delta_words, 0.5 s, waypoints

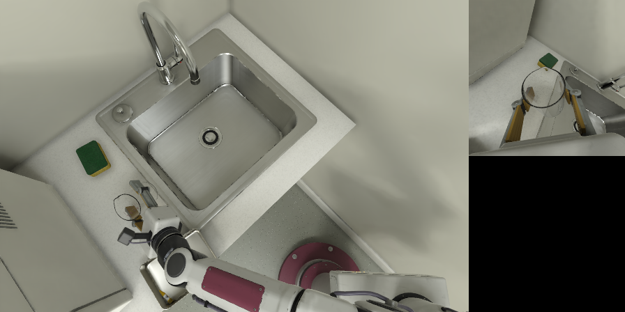R -258 730 110, -62 53 57, 26 -55 79, 66. Camera 834, 1 95 30, 100 -1 0

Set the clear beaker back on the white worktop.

R left 56 down 8 away 57 tipnear 20 cw 17 tipleft 12 close 6
